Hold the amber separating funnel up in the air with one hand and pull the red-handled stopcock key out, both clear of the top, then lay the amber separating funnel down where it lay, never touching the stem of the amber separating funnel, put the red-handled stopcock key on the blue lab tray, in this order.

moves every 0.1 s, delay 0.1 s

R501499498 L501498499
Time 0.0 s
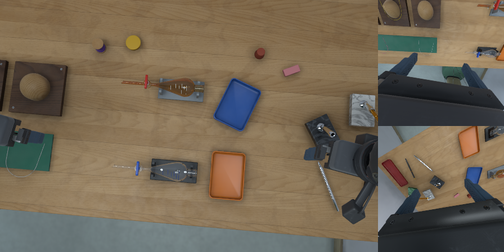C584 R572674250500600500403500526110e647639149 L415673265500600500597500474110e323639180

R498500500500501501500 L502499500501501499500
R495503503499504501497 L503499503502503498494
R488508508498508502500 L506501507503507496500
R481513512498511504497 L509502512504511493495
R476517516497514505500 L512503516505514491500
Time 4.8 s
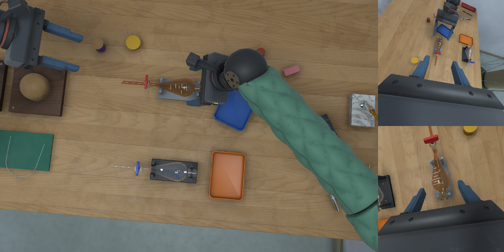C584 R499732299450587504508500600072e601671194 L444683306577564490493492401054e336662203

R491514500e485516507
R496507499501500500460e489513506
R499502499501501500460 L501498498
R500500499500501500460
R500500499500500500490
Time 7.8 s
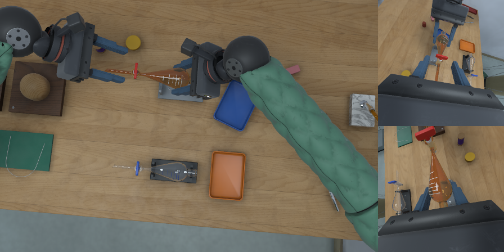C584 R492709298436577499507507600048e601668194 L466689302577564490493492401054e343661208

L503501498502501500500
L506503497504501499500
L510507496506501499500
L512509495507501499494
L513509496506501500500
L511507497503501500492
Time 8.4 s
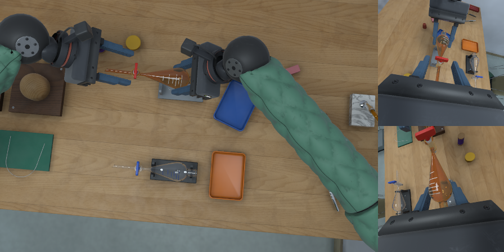C584 R492709298436577499507507600048e601668194 L470693301577563494492501400054e343664209

L509505497
L505502498500500500460
L503500499501500500460
L502499499501500500490
L502499498500500500490
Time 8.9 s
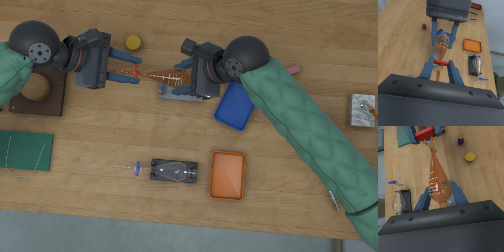C584 R492710298436577500507506600048e601668194 L472696300577563495491503400034e344664210

L502498498500499500490
hold
hold
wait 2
L502499499501499500500e506501505
L502498499501497500500e504499503
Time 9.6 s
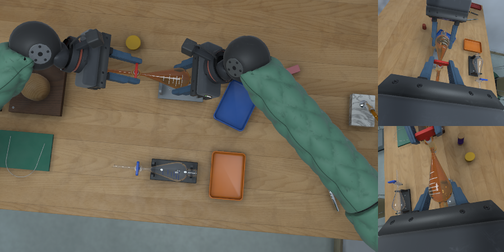C584 R492709298436577499507506600048e601668194 L473696300577563495491503400034e343664209

L502498499501495500500
L501498499501493499500
L501497499501492499500
L501495499501493500500
L502493499501494500500
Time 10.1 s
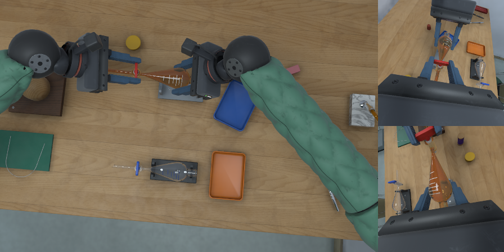C584 R492709298436577499507507600048e601668194 L473695300578563504502504400034e341662207

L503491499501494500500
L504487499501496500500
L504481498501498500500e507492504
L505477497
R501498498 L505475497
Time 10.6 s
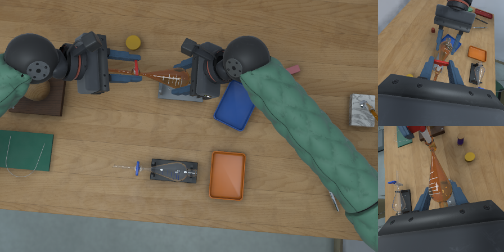C584 R492709298436577499507507600048e601668194 L474687300577563510508505400034e340658206

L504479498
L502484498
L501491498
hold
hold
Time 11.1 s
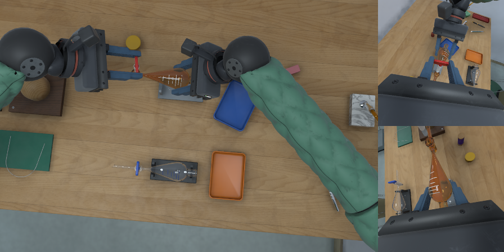C584 R492709298436577499507507600048e601668194 L475682300577563509508505400034e341656206

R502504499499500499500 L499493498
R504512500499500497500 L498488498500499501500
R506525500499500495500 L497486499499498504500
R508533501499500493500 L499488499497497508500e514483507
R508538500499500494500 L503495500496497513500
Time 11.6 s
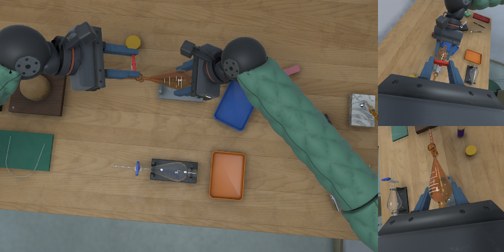C584 R494719299441581498507508599048e599671195 L474678300574567510510504401034e342652206

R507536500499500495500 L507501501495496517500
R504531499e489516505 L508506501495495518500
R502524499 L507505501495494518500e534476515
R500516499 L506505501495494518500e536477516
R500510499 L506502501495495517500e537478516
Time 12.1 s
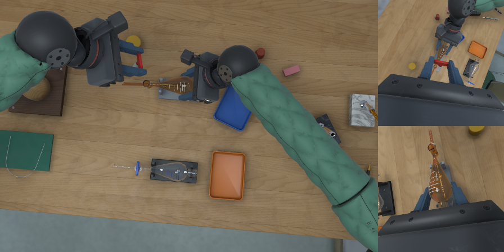C584 R496735299445583497508509599048e598675196 L477681301550586508518499402034e355638211

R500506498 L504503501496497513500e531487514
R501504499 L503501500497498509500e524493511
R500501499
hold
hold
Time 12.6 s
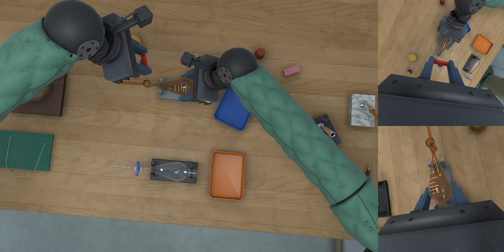C584 R496737299445583497507509599048e598677196 L478682302537593505522497403034e363633213

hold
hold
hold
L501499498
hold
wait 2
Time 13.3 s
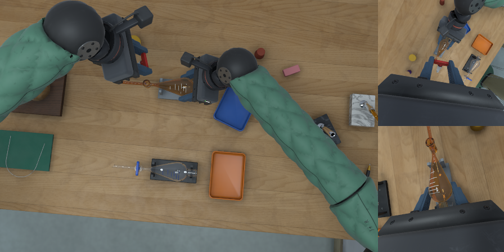C584 R496737299445583497508509599048e598677196 L478682302537593505522497403034e363633213

R501499499500501500518
R501498499500501500520
R502493500 L501498499500500501500
R504485500501501499524
R508473500 L501497498
R513464499500500500504
R518462494
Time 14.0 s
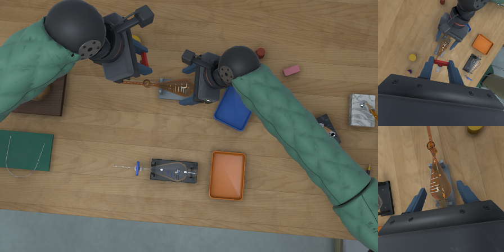C584 R498730300445584498509508599080e600672195 L478682302537593505522497403034e363633213

R523467487 L502499499
R529474477e525491486 L507504498500499502500
R535479468e535492479 L514510496499498505500
R538483462e539496476 L526519494497497510500
R538485462e537498475 L535526493496496514500
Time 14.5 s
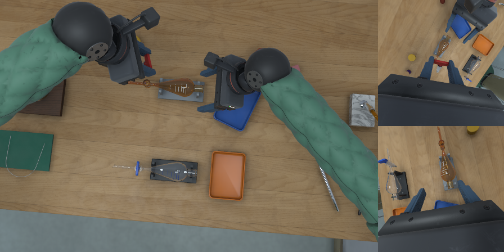C584 R512716289445584498509508599079e618665184 L482685301532594505524497403034e370631216

R538485462e536497473 L541531493496496516500
R539485462e535499472 L541534492495495516500
R538484462e534499470 L541533491495495516500
R538484461e533499469 L542533491495495516500
R538485460e532499467 L543531491495496516500
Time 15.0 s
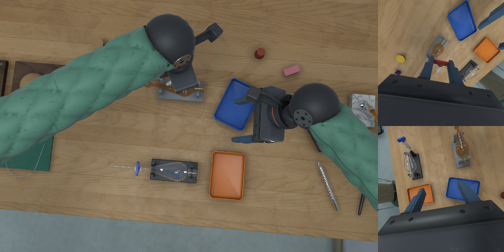C584 R533708268445584498509508599079e639661167 L505704297502600496534496406034e401628226

R538485461 L542531491495495516500
R538485462 L542532491495495516500e583520513
R537485462 L541531492496495516500e584524509
R536484463 L540530492496496516500e584530506
R532486466 L536528492496496515500e577537503
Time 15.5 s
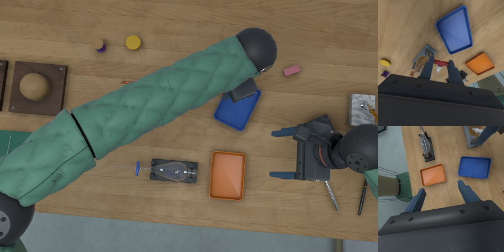C584 R554701249445583498509508599079e655660146 L527721293474596486543498410034e439635230

R523488474 L528521494497497511500e562534501
R514493483 L517514496498498507500e544529500
R497498500500500500500 L497499499500500500500e510512502
R501500499 L495494499e500507502
R501499498 Le502506501
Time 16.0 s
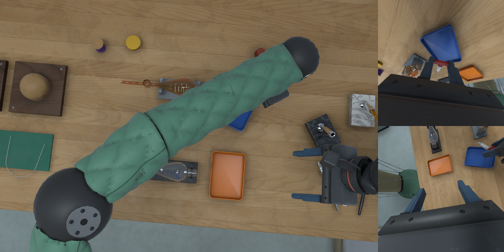C584 R559699244445583498509508599079e659660139 L533727292465592483545500411034e451640230

L500498498
L498498500
R498499500
L497503499
L498508498
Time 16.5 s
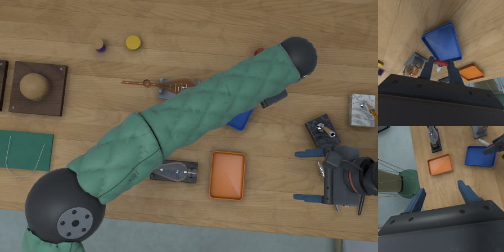C584 R559699243445583498508508599079e659660139 L534727292466592483545500411034e452641230

L498517497499500501500
L498524497499500502500
L498525497e515524504
L498522498e513521503
L499514498500500500500
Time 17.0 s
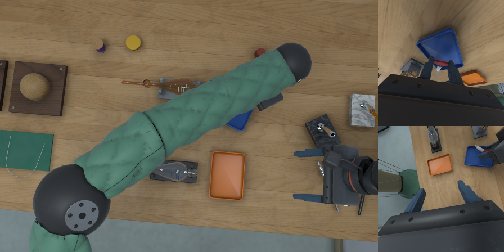C584 R559699243445583498508508599079e659660139 L533739291464591482545500411034e453647232

L498508499
L499503499
L499501499
hold
hold
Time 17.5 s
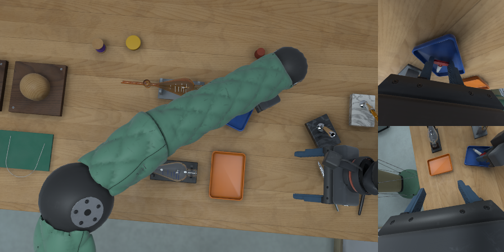C584 R559699243445583498508508599079e659660139 L533741291464591481545500411034e453648232

hold
hold
L498498500
L497498500
L496498500
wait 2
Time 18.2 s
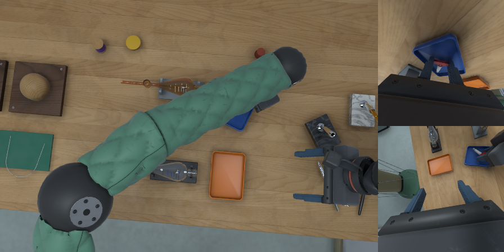C584 R559699243445583498508508599079e659660139 L533741291464591481545500411034e453648232

L499499499
L499499499500500500510
L499499499500500500509
hold
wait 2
L499494499
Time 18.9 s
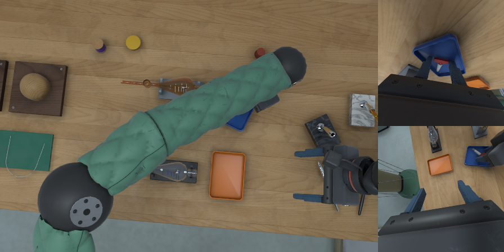C584 R559699243445583498508508599079e659660139 L533741291464591481545500411043e453649232

L500490500
L502481501
L504473502500500500505e515499496
L508463504e519496494
L511457505500500500510e522497493
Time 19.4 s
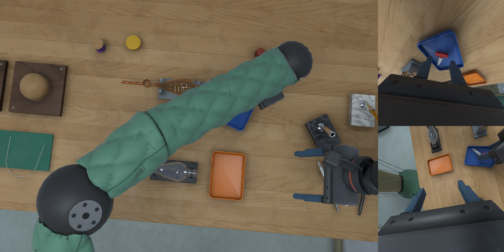C584 R559699243445583498508508599079e659660139 L535731292464591481545500411048e455644231

L513456506e525501493
L513457507e528502492
L511465505
L507474503
L502488501
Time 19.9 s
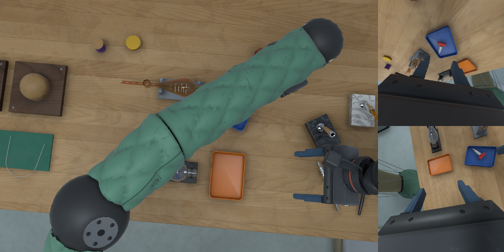C584 R559699243445583498508508599079e659660139 L541712296464591481545499411053e462639227

R498499500 L500495500501500500503
hold
hold
hold
R499498499
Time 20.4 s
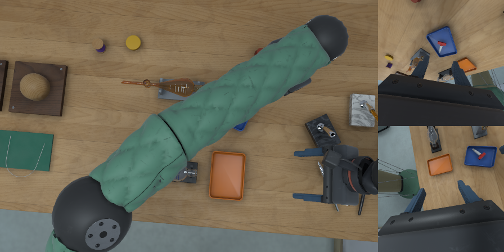C584 R559699243445583498508508599079e659660139 L542711296464591482545500411056e462639227

hold
hold
hold
hold
hold
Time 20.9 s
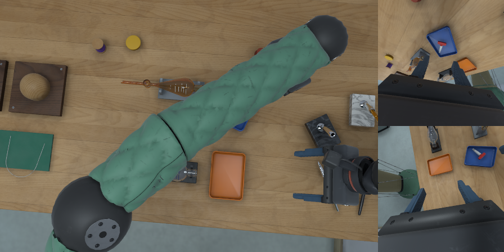C584 R559699243445583498508508599079e659660139 L542711296464591482545500411056e462639227

done
